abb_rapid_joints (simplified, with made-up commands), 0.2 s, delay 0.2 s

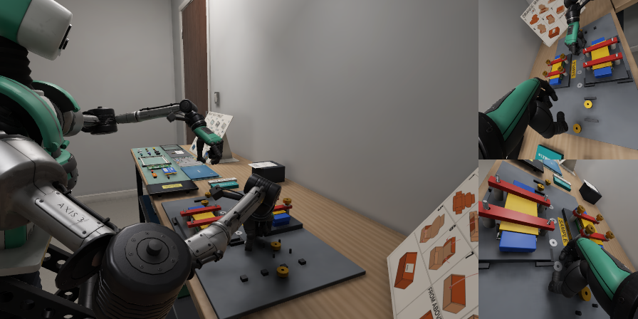R joints 56 43 -58 93 80 -60 -22, 519 -96 6, -7 6 -100, 49 87 1, 14, tips 18 26 106, 17 67 108, 6 43 74, -10 40 66, -21 39 59. L joints 75 65 -62 99 101 -66 -31, 518 228 147, 0 -2 -100, -50 86 -2, 15, tips 18 -26 107, 17 -67 108, 6 -44 74, -10 -40 66, -21 -39 59. Torso joints 251. Base. Camera 212 -714 400, 40 89 -23, 91 -41 1
T_ROB_R: MoveAbsJ [56.3,42.8,-57.6,93.0,80.2,-59.8,-22.2], v10, fine, tool0;
T_ROB_R: g_MoveTo 14.4;
T_ROB_R: Set_thumb [17.5,25.8,106.0];
T_ROB_R: Set_index [17.2,67.2,107.7];
T_ROB_R: Set_middle [6.4,43.3,74.0];
T_ROB_R: Set_ring [-9.7,40.2,65.8];
T_ROB_R: Set_little [-21.3,39.3,59.3];
T_ROB_L: MoveAbsJ [75.4,64.8,-62.0,99.3,101.2,-66.4,-30.5], v10, fine, tool0;
T_ROB_L: g_MoveTo 14.9;
T_ROB_L: Set_thumb [17.6,-25.7,106.8];
T_ROB_L: Set_index [17.1,-67.4,108.0];
T_ROB_L: Set_middle [6.4,-43.8,74.2];
T_ROB_L: Set_ring [-10.1,-39.9,65.7];
T_ROB_L: Set_little [-21.1,-39.2,59.3];
Set_torso [250.6];
Set_base [0.0,0.0,0.0];

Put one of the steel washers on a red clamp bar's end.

T_ROB_R: MoveAbsJ [56.2,42.6,-57.7,92.6,80.1,-59.6,-22.4], v10, fine, tool0;
T_ROB_R: g_MoveTo 7.0;
T_ROB_R: Set_thumb [17.5,31.0,106.4];
T_ROB_R: Set_index [18.2,62.2,107.6];
T_ROB_R: Set_middle [6.4,43.5,73.5];
T_ROB_R: Set_ring [-9.7,40.1,65.5];
T_ROB_R: Set_little [-21.1,39.4,59.4];
T_ROB_L: MoveAbsJ [75.4,64.7,-62.0,99.1,101.2,-66.5,-30.6], v10, fine, tool0;
T_ROB_L: g_MoveTo 14.8;
T_ROB_L: Set_thumb [17.6,-26.4,107.4];
T_ROB_L: Set_index [16.9,-67.2,107.9];
T_ROB_L: Set_middle [6.4,-44.0,73.5];
T_ROB_L: Set_ring [-10.2,-39.9,65.9];
T_ROB_L: Set_little [-20.6,-39.0,59.1];
Set_base [0.0,0.1,0.0];
